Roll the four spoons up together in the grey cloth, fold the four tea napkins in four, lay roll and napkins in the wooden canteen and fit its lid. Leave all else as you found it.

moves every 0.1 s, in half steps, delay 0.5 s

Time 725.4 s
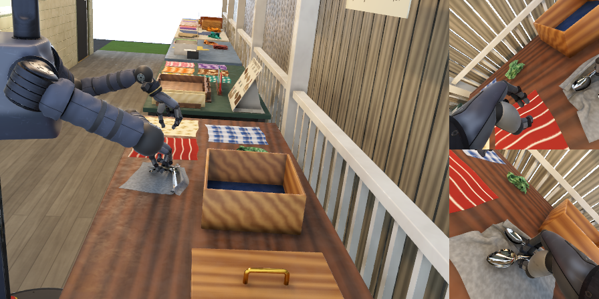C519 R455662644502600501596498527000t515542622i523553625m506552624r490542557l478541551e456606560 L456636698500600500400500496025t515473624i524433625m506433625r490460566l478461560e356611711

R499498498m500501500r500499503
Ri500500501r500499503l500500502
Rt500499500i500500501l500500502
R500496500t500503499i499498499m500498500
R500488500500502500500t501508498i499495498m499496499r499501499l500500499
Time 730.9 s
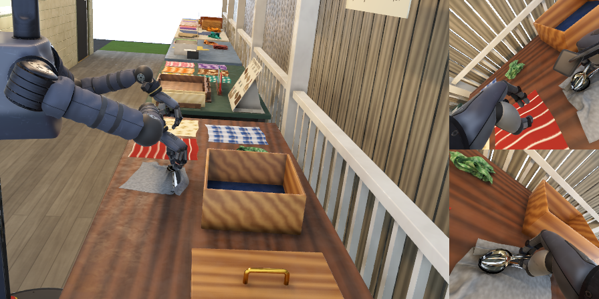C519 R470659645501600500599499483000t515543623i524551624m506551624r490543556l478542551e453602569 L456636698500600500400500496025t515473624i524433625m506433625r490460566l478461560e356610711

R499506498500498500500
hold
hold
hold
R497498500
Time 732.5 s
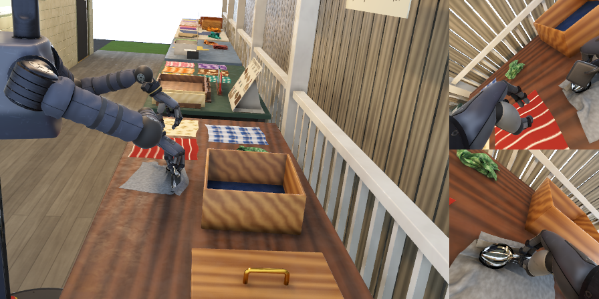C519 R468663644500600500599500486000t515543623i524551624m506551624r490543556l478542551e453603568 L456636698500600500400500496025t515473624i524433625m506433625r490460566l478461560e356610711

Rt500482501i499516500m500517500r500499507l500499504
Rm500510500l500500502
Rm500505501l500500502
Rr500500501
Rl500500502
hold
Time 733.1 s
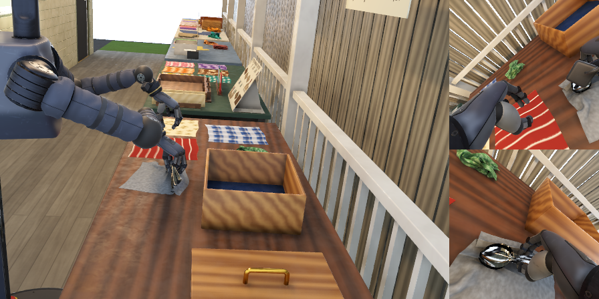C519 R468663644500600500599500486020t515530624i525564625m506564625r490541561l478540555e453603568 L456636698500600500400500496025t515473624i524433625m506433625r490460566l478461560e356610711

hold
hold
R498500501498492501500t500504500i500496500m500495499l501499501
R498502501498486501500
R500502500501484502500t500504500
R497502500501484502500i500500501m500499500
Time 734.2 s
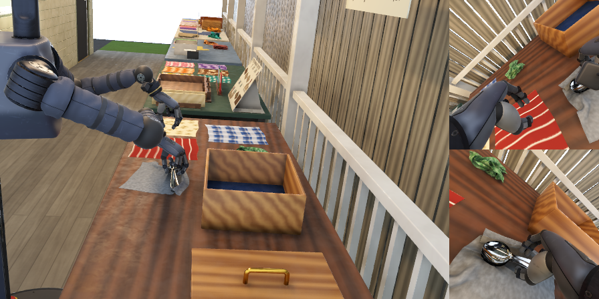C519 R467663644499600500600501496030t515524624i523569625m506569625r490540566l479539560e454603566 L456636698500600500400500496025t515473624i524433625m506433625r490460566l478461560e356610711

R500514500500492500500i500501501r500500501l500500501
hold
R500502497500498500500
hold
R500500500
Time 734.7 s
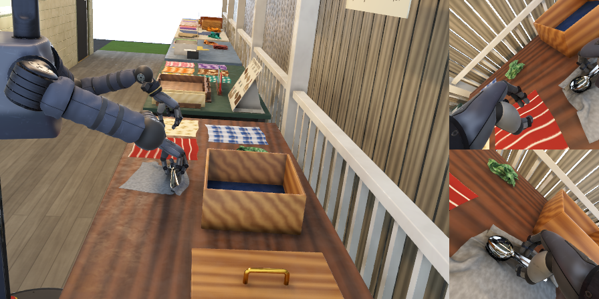C519 R467665645499600499599501511026t515527624i523568625m506568625r490540565l479539559e456603563 L456636698500600500400500496025t515473624i524433625m506433625r490460566l478461560e356610711

hold
Rt500505500i500494500m500497501
Rt500506500i500493500m500489501
Rt500506500i500493499m500489500
Rt500505499i500493499m500494499
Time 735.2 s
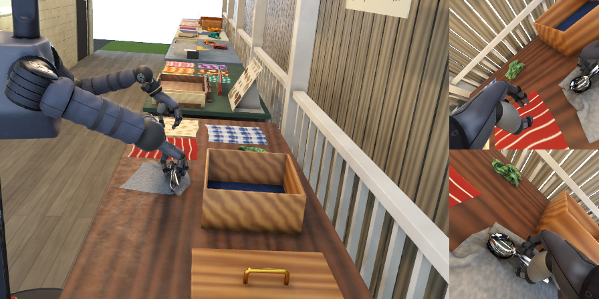C519 R467666644500600499599501514028t515525625i524568626m506568625r490540566l478539560e456603562 L456636698500600500400500496025t515473624i524433625m506433625r490460566l478461560e356610711

Rt500505500m500497499
Rt500501500i500499500
Rt500505499i500499500m500496499r500500499l500500499
Rt501510497i499496499m500493498r500500497l501500497
Rt501512496i499495498m500493497
Rt501509497r500500497
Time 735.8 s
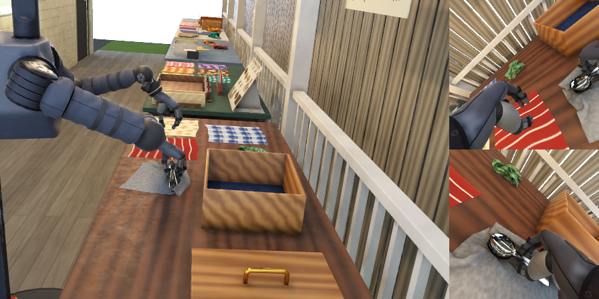C519 R467666645499600499599501514013t515531625i524560625m506559626r490540566l478539560e456603562 L456636698500600500400500496025t515473624i524433625m506433625r490460566l478461560e356610711

Ri500497499m499495498r500500497l501500497
Rt500507498
Rr500500497
Rr500500497l500500498
hold
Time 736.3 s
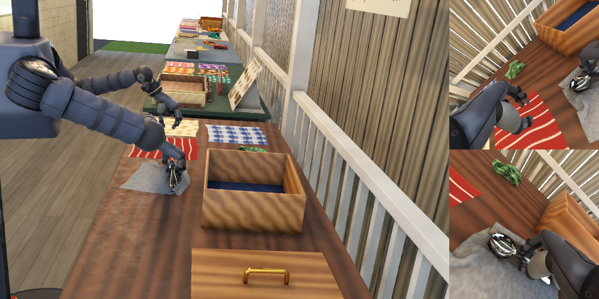C519 R467666645499600499599501514003t516537623i523555624m506555625r490540564l479539557e456603562 L456636698500600500400500496025t515473624i524433625m506433625r490460566l478461560e356610711

R496496501502502499500r500501497l500501498
R492494499502506499500t500506498i499497499
R490494500500508500500l500501499
R490494500500508500500t500505499i499498499m500497499r499501499l500501499
R490494500500506500500
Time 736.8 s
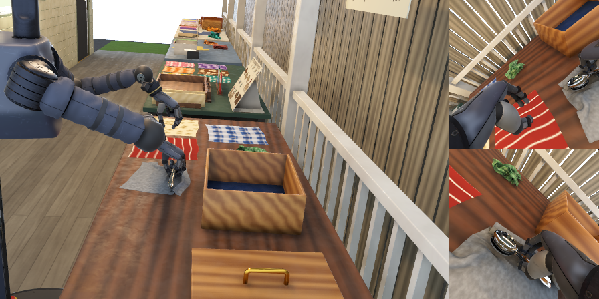C519 R467666645499600499599501514002t516538623i524556625m506554624r491540560l479539554e456603562 L456636698500600500400500496025t515473624i524433625m506433625r490460566l478461560e356610711

R490494500500506500500r499501499l500501499
R489496498502508499500t500504498r500502499e491516504
R489498498502510499500t499502499i500498500m501498500r500501500e487522502
R487498499500510500500t499501499i500499500m501499500r500500501l500500501
R490498500500508500500t499503500i500498500r500499502l500499502
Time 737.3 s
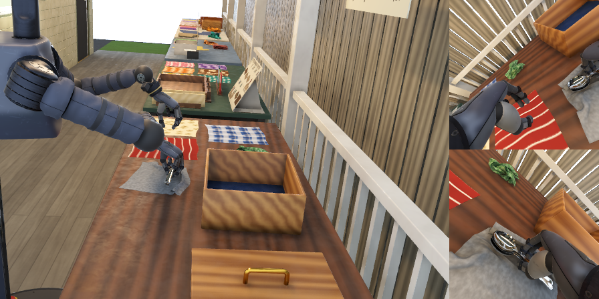C519 R465665645500600500600500509002t516538623i523556625m506554624r490541557l479541552e455604564 L456636698500600500400500496025t515473624i524433625m506433625r490460566l478461560e356610711

R490502500500508500500t499502499r500499502
R490504500500508500500t499502500r500500502l501499502
R492504499i500499500r500500502
R494506499500504500500t500501500r500500502l501500502
Rr500499503l500500502
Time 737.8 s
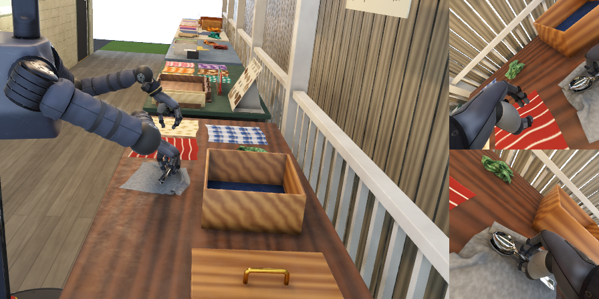C519 R462665644500600501600500502003t516537623i523556625m506554625r490543556l478541551e453607565 L456636698500600500400500496025t515473624i524433625m506433625r490460566l478461560e356610711

Rl500499502
Rt500501500m499500500r500499502l500499502
Ri500500499r500500502
Rt501500500i500501500r500500501
Rt500501500i500501500m501500500
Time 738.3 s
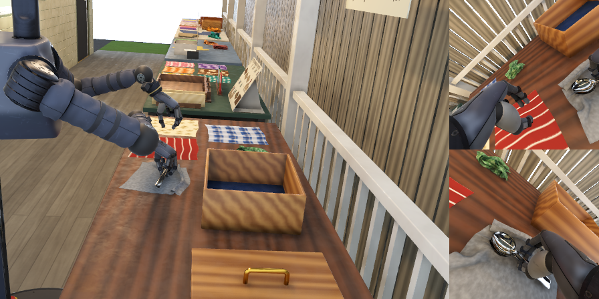C519 R460666644500600501600500495004t515536624i523556625m507554625r490542560l479540554e451609567 L456636698500600500400500496025t515473624i524433625m506433625r490460566l478461560e356610711

Rt500499500m501501500r500500499l500500499
Rt500498500i500502500m501502500
Rt500496500i500503500m500504500
Rt500495500i500505500m500505500
Rt500491500i500510500m500512500r500500502l500500502
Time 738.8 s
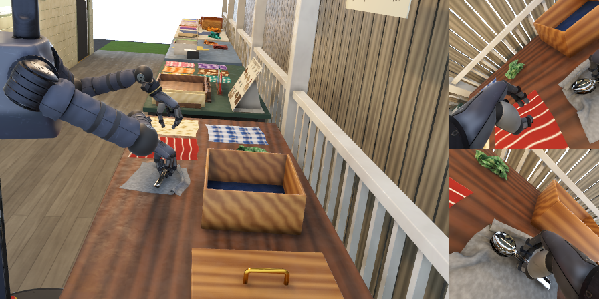C519 R460666644500600500600500495005t515536624i523556625m506554625r490541563l478539557e451609567 L456636698500600500400500496025t515473624i524433625m506433625r490460566l478461560e356610711

Rt500493500
Rl501500502
Rr500500502l501500502
hold
hold
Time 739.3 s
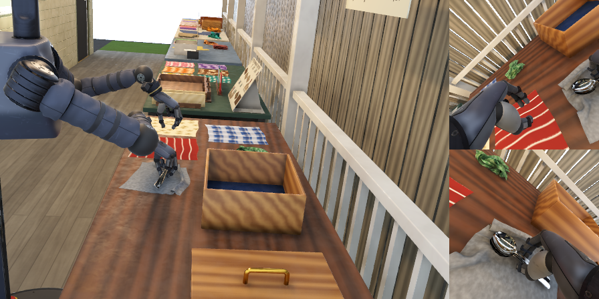C519 R460666644500600500600500495012t515532624i523559625m507558625r490541562l478539556e451609567 L456636698500600500400500496025t515473624i524433625m506433625r490460566l478461560e356610711

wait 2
R499486498 L497506495500502500500t500501500i500498500m500499500
R498472497500498500500m499500500 L493510487500504500500
R498462497 L491512484500504500500i500499500
R495458493498498501500 L489514481500506500500
R485460486 L485520476500508500500
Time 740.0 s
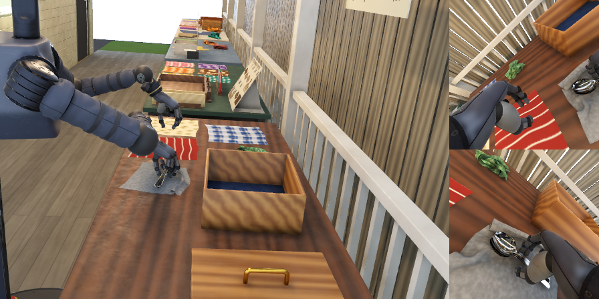C519 R460666644500600500600500495028t515525624i523568625m507568625r490541566l479539559e451609567 L456636698500600500400500496025t515473624i524433625m506433625r490460566l478461560e356610711

R475466479500498500500 L481524470500510500500
R465480468e510498480 L478526466500510500500
R455494461500498500500e506506478 L477526465500510500500
R450500457e500514480 L477526465500512500500
R451502456e498516480 L477526465500512500500
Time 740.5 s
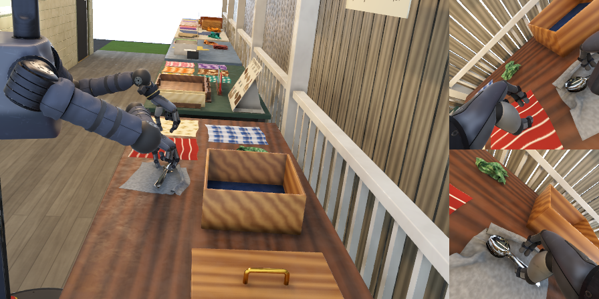C519 R459657643500600500600500496028t515525624i523568625m506568625r490541566l479539559e453606566 L453640694500600500400500500027t515474624i524432625m506432625r490460566l478461560e354611711

R451504459e496516483 L477526465499512498500
R451504459499498498500e499508488 L477526467499512498500
R452506461e509488496 L477528467500510500500
R456510463e515474504 L481530470500510500500
R469518473e507488503 L485534476
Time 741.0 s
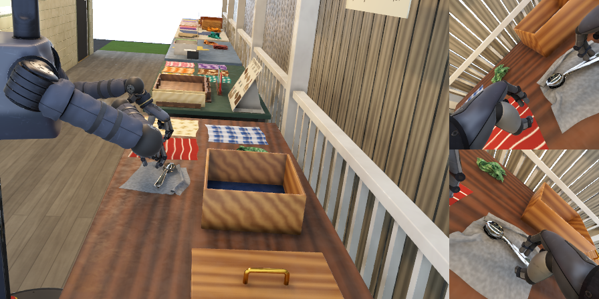C519 R447653633500600500600500498028t515525624i523568625m506568625r490541566l479539559e454607561 L447647685501600500401501511027t515474624i524432625m506432625r490460566l478461560e348613710

R480526482e496506498 L491536484499504498500
R489530491 L496534491
R495528496500500500500 L497530495
R496526498 L498526497
R496526498 L499526498
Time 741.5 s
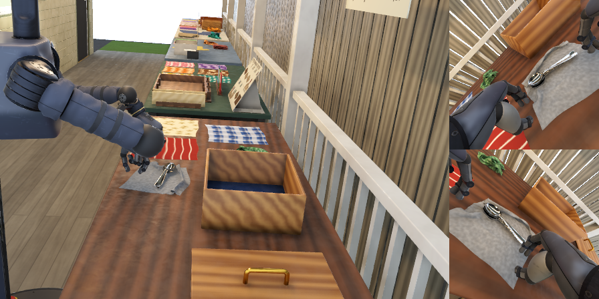C519 R435655623501600500600499499028t515525624i523568625m506568625r490541566l479539559e456607558 L442654676501600500402501520027t515474624i524432625m506432625r490460566l478461560e343614708

R499524498 L499522498
R499520498 L499518498
L499512498
R500502500
hold
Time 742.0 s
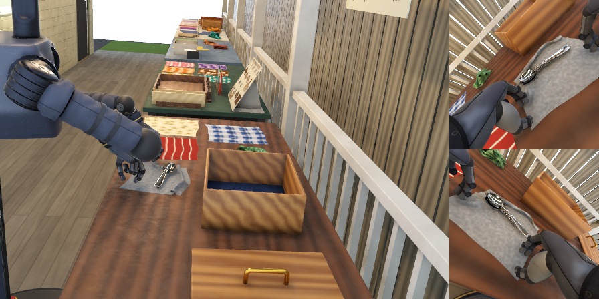C519 R432663621501600500600499499028t515525624i523568625m506568625r490541566l479539559e454609557 L440664674502600499402502522027t515474624i524432625m506432625r490460566l478461560e340617706

R500500500
hold
R500502500 L500502500
L500504500
R500502500 L500506500
R500502500 L500506500
R500502500
R500504500 Lt501501501
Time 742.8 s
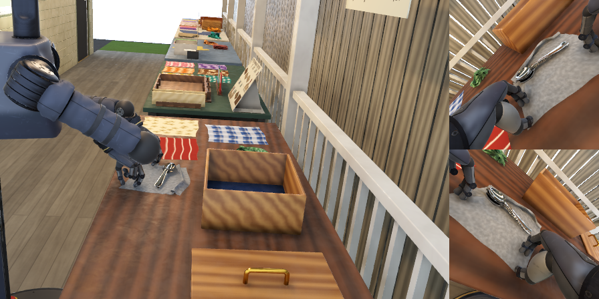C519 R432667620501600500600499499028t515525624i523568625m506568625r490541566l479539559e453611557 L440667673502600499402502522027t515474624i524432625m506432625r490460566l478461560e340618705

L500506500
hold
hold
R502506499
Lt501501500
L500506500500500500500
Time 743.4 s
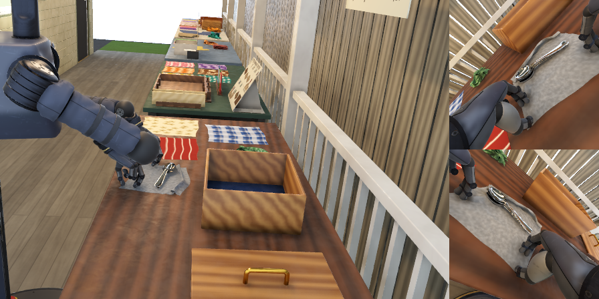C519 R431667621501600500600499499028t515526624i523568625m506568625r490541566l479539559e453612557 L440667673502600499402502522028t515474624i524432625m506432625r490460566l478461560e340618704

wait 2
R503500500499500498500
R504494499 Lt501502500
R507494500
R507498500499500498500
R506502501
R503504500 Lt501501501
R500504500
hold
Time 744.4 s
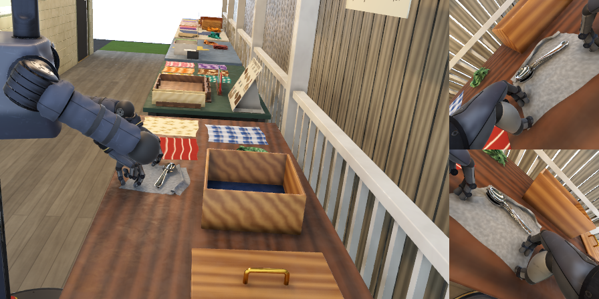C519 R432667620501600500600499499028t515525624i523568625m506568625r490541566l479539559e453611557 L440667674502600500403502522028t515475624i524432625m506432625r490460566l478461560e340619704

hold
hold
R500502500
R500504500
hold
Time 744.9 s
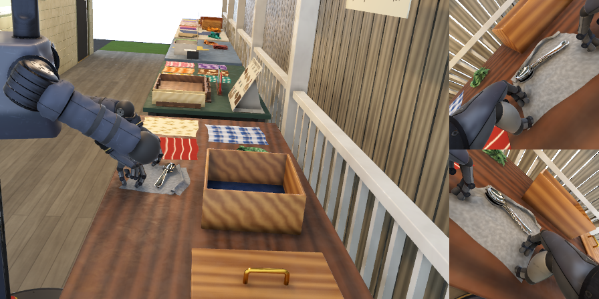C519 R433667620502600500600498499028t515526624i523568625m506568625r490541566l479539559e453611557 L440667674502600500403502522028t515475625i524432625m506432625r490460566l478461560e340619704

hold
R502506499
hold
hold
Rt500499500
R502504499 Lt501502500
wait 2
Rt500504500i500496500m500495500 Lt500496500i500505500m500505500
R500504500
Ri500496500m500495500 Li500505500m500505500
Rt500504500i500496500m500495500 L500506500t500495500i500505500m500505500
Ri500496500m500495500 Lt500495500i500505500m500505500
Rt500504500i500496500m500495500 Li500505500m500505500
Rt500504500i500496500m500495500 Lt501494500i500505500m500505500
Rt500504500i500496500m500495500 Lt501494500i500505500m500505500
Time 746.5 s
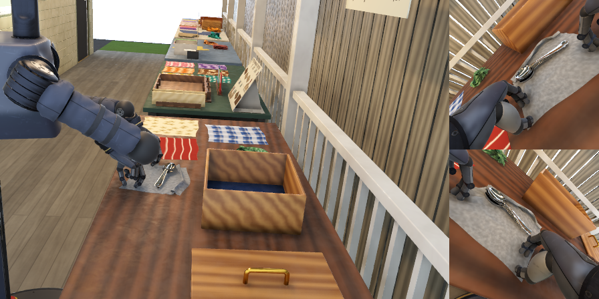C519 R433667620502600500600498499025t515526624i523566625m506566625r490541566l479539559e453611556 L440667673502600500403502522025t515474624i524434625m506434625r490460566l478461560e340619704

Rt500504500i500495500m500495500 Lt501493500i500506500m500505500
Rt500504500i500495500m500495500 Lt500493500i500506500m500505500
R503506500t500504500i500495500m500495500 Lt500492500i500506500m500505500
Rt500504500i500495500m500495500 L502506499t500492499i500506499m500506500
Rt500505500i500495500m500495500 Lt501491499m500505500
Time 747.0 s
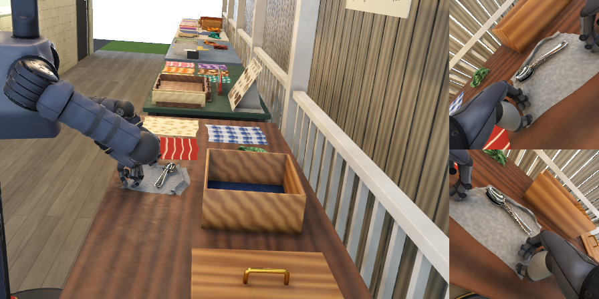C519 R433667620502600500600498499014t515531624i523560625m506559625r490541566l479539559e453611556 L440667673502600500402502522014t514470625i524442626m506441625r490460566l478461560e340618704

Rt500505500i500495499 Lt501491499
Rt500505500i500495499 L501504502
Rm500498499 L501506502m500502499
Rt502518493i498492497m499491495r500500499l500500499 Lt502481492i496509496m499510495r500500498l501500499
Rt504533484i495485493m498483490r500500497l500500497 Lt504465481i493517492m497517489r500500497l501500497
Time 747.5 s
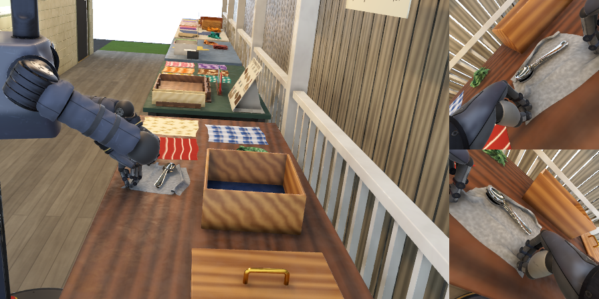C519 R433667621502600500600498499000t515536624i523553626m506550626r490541566l479539559e453611556 L440667673502600500402502522000t514463625i524451625m506450626r490460566l478461560e340618704

R503506498t507544473i492479489m497478485l501500497 Lt506453472i491522488m496521485
Rr500500497 Lt506454473r500500497l501500497
Rt507538475r500500497l501501498 Lr500500497l501500497
R500504500t507535477l500500498 L500506500i491520489
Rt506536477r500500497l500500498 Lr500500497l500500498
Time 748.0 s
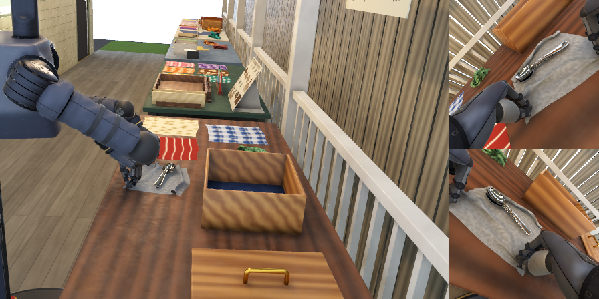C519 R433667621502600500600498499000t515538625i524548625m506549626r490541566l479539559e453611557 L440667673502600500403502522000t515459626i525451625m507452626r490460566l478461560e340618704

Rr500500497l500500498 Lr500500497l500500498
R500506500l500501498 L500508500l500500498
Rr500501497l500501498 Lr500499497l500499498
Rl500501498
hold
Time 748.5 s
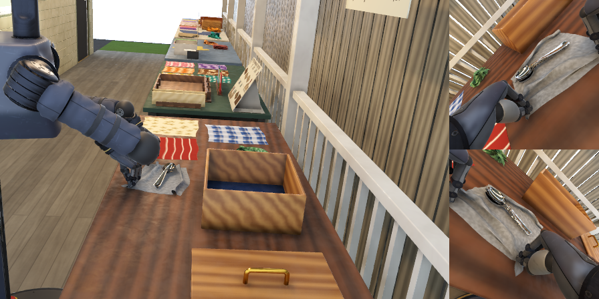C519 R433668620502600500600498499000t515547622i523545624m506545624r490541561l479540556e453611556 L440668673502600500403502522000t515454624i524453625m506454625r490460562l479461555e340619704

R500504500r499501499l500501499 L500506500r499499499l500499499
hold
Rr499502499 Lr500498499l500499499
L500508500
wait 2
R500500500 L497502500r499499500
R500494500501500502500 L496496501500500503500
R500488500 L496490501
R499484498 L494486499501500502500
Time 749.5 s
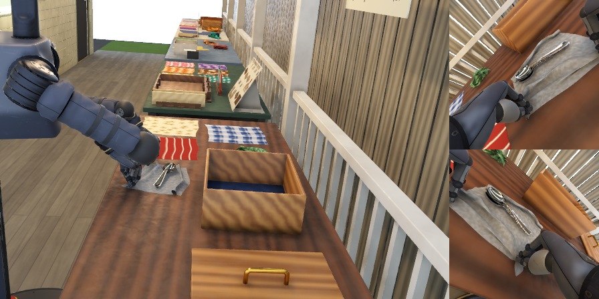C519 R433668620502600499600498499000t515547622i523545624m506545624r490543556l478541551e453612556 L440668673502600500403502522000t515454624i524453624m506454625r490458556l478459551e340619704

R497486500501502502500 L493486500
R498486501 L493486500
R498488501500500503500 L494488499t500501500i499499500m500497500
R499488498t500495502i500503501m501504501 L496490501500500503500t500503500i499496501m500495501r500502504l501501504
R499494498i500505501m501506501r500498504l501499503 L497494500r500502506l501502506
Rr500498506l501498505 Lt500491496i498503498m500502498
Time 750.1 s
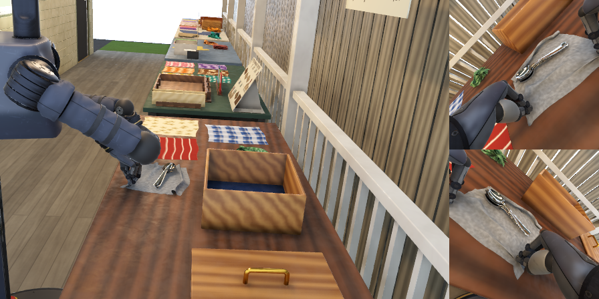C519 R433665620501600500600499499000t515547622i523545624m506545624r490543556l478541551e454611556 L439666673501600500402501522000t515454624i524454624m506454625r490457556l478459551e339617705

Rt501512495i497493497m499496497r500499504l501499503 Lt502479491i497510496m499509495r500499498l500499498
R500500500t503524487i496486493m498490493r500501498l500501498 Lr500499497l501499498
Rt503518490i497488495m498492495r500501497l500501498 Lt501486494i498507497m500505497l501499498
Rt502507496i498494498m498497498l500501498 Lt500497498i499503499m501500500r500499497l500499498
Rt500499499i497500500m498500500r500501498l500501498 Lt500500499i500501500m501498501
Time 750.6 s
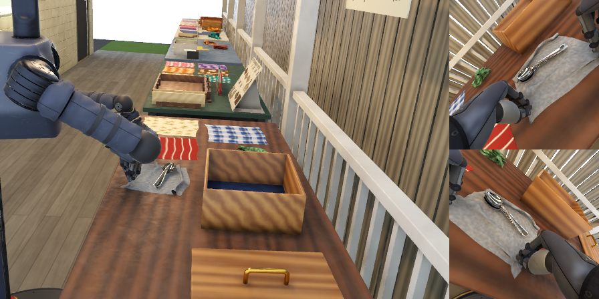C519 R432662620500600500600500498000t516545623i524550626m506547625r490543556l478541551e454610556 L437663674499600500402499522000t515457625i524449626m506450625r490458559l479460554e339616707

Rt501493502i499502501m502504503r500501498 Lr500501500l500500499
Rt501494501r500500499l501500500 Lt500498499r500501502l501501502
Rm500504502r500499502l501499502 Lr500501503
Rt500493501i501501500m499506502 Lt500500499i500499500m499498500
R504500502500498500500t499484503i502510502m499514503r500498503l501498503 L504498499t500509501i502489502m500489502r500500502l500500502
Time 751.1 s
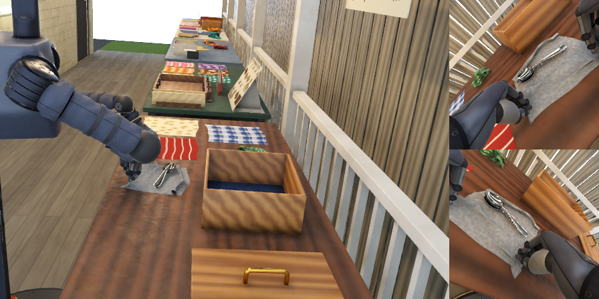C519 R432662620500600500600500498000t516550621i526548624m504547623r490542558l478541553e454610556 L437663673499600500402499522000t515454623i524449625m505452624r490458559l479459553e339616706

R507500503500496500500t499475503i502518502m499518503r500498506l501499505 L507498500t500519500i501483501m500480501r500499504
R508500501500496500500t499476502i500520500m501522501r500500505l500500504 L507500500t500521501i501480501m501479501r500502506l500501505
R508500501500496500500i499514499r500500504l500500503 L506500498i500484499r500502504
R508500501500496500500t500494500i498506498r500500502l500500502 L506500498i499492498m501494500r500502503l501501503
R508500501500496500500i498502499m501502499r500500502 L506500498t500502500
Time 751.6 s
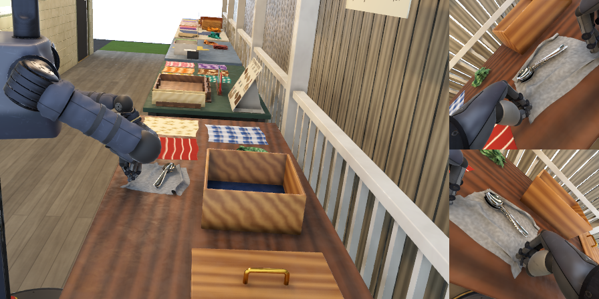C519 R432662620500600500600500498000t516548620i526551626m505547623r490542558l479541553e454610556 L437663673499600500402499522000t515457623i525449626m505450625r490458559l479460554e339616706

R508500501t500500501m501500500r500500502 L506500498m500501499r500500501l500500501
R508500501501496502500i499500500l500499501 L507500500
R507502503t500501501 L507500500t500499500i499500500
R506504501500498500500i499499500m500499500 L504504499
R503508500500498500500m500499499 L502508499
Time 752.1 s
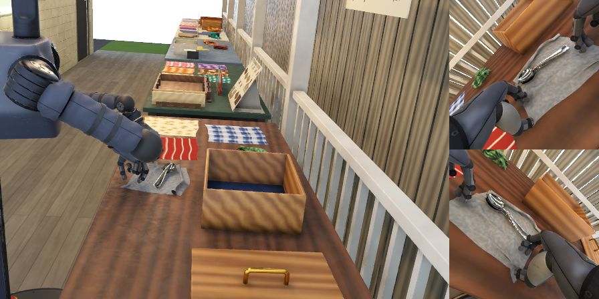C519 R434662621500600500600500502035t515521623i526572627m505572626r490541564l479540558e455609555 L439663673499600500403499522034t515478624i525429627m506428626r490460565l478461558e341617706

R500512500 L500510500m501500500
R500512500 L500512500
R500512500 L500512500
R500512500e501498504 L500512500
R500508500e502498503 L499508498
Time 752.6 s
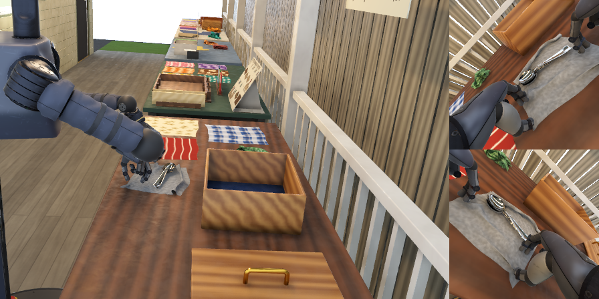C519 R437663622499600500600501505036t515521624i524572626m506572626r490541566l478539559e456608554 L441663673499600500403499522035t515478624i524428625m506428625r490460566l478461560e343618705

L499504498
hold
hold
hold
R500502500 L500502500
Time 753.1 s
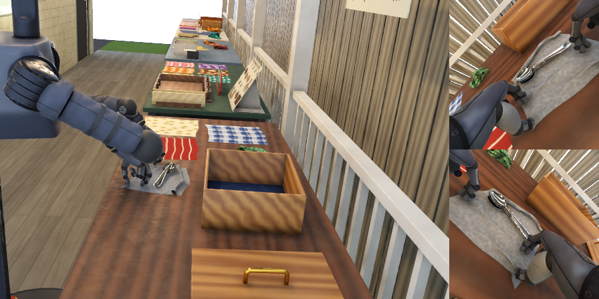C519 R437666622499600500600501505035t515522624i524572626m506571625r490541566l478539559e456609553 L441666673499600500402499522034t515478624i523428625m507429625r490460566l478461560e342619705

R500504500 L500506500
R500504500 L500508500
R500504500 L500508500
R500504500 L500508500501500502500
R500506500
L498510501m499499500
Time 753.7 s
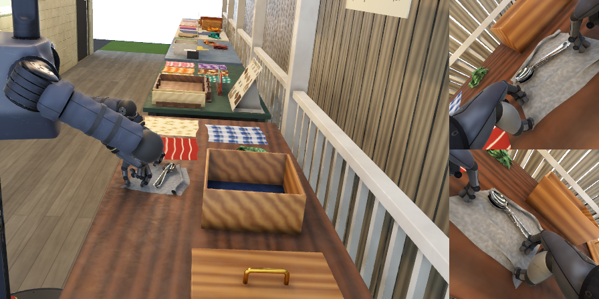C519 R437667622499600500600501505035t515522624i524572626m506571625r490541566l478539559e456609554 L441667673499600500402499522034t515478624i523428625m507429625r490460566l478461560e342619704

R500506500498500501500 L498510501i501499500
Rt500501500 Lm499499501
R500508500
Ri500499499
Lm500499501
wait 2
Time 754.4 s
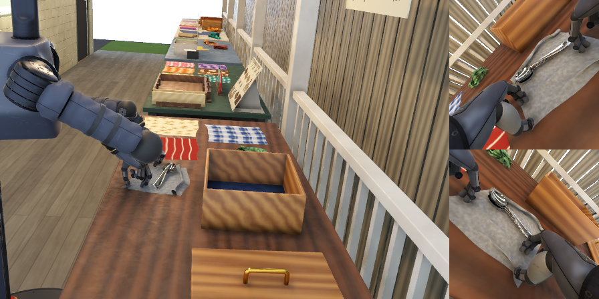C519 R437667622500600500600500505035t515522624i524572626m506571625r490541566l478539559e456609554 L441668673500600500403500522034t515478624i523429625m506429625r490460566l478461560e342620704

Rt500504500i500498500m500497500 Lt500496500i500503500m500503500
Rt500510500i500490501m500490501 Lt500489500i500510500m500510500
R502506499t500508500i500493501m500493501 Lt501484497i499507499m500507498r500500499l501500499
Rt501517496i499494499m500494498r500500499l500501499 Lt503468489i498515496m500514495r500500497l501500497
Rt504532487i498485494m499486493r500500497l501500497 Lt506459479i497520492m499520490
Rt505540479i497480492m499481490 L498506501t504469483m499517492r500500497
Rt504530483r500500497l501501497 Lt504478488m499513495r500500497l501500498
R499504498t503522488m500490496r500500497l501501497 L498506501t503480489i498514495l501499498
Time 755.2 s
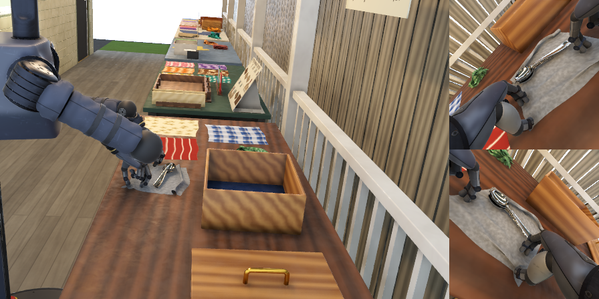C519 R437667622499600500600501505029t515524624i524569625m506568625r490541566l478539559e456609554 L441667673500600500403500522029t515476624i524432625m506432625r490460566l478461560e342620704

R499506498t502519490i499487495m500491497 L498508501t503483491i498513496m501510496r500500497l501499498
Rt502514494i499489497m500493498r500500497l500500498 Lt502487495i498511497m501507498r500500497l500500498
R500508500t501509497i499491498m500495499r500500497l500500498 Lt501493498i499508498m501504499l500500498
Rt499503500i499494499m501498500l500500498 Lt500498500i499506499m501502500r500499497l500500498
Rt499500501i500495500m501499501r500501497l500501498 Lt499502501i499505499m501501500l500499498
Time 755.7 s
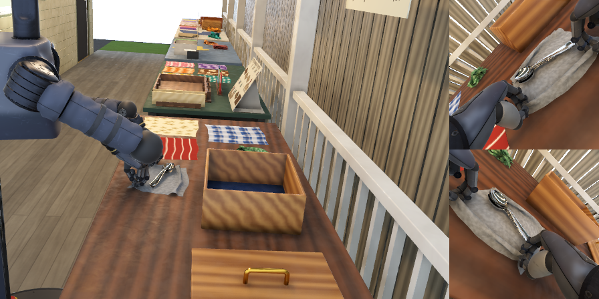C519 R437668622499600500600501505000t517547619i523559623m505555621r490540563l479539557e456610554 L441668673499600500403499522000t516452618i523442623m505444621r490460563l479461557e342620704

R500508500t499498502i500497500m501500501 Lt499504503i499503500m501500501
Rt499496502i500498500m500501501 Lt498506503i499502500m500499501r499499499l500499499
Rt498496502r499502500 L498510501501500502500t499506503i500501501r499498500l500499500
Rr499501501l500500501 Lr500499501l500500501
Rt499497501m500501501r500500502l500500502 Lt499503501r500500503l500501502
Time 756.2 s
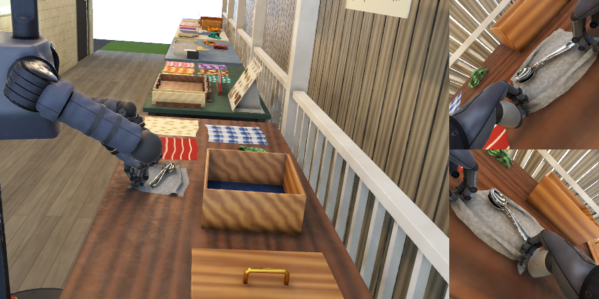C519 R437668622500600500600500505000t517547620i523559624m505554623r490540559l479540553e456610554 L441668673500600500403500522000t517452619i524442624m505446623r490460559l479460553e342620704

Rt499496501i500500501r500499503l500499503 Lr500501503l501501503
Rr500499504l501499503 Lr500501503l501501503
Rl501499503 Lt500502501r500501503l501501503
R497508500r500499503 Lm501499501
Ri501501500l500500502 Lr500500502l500500502
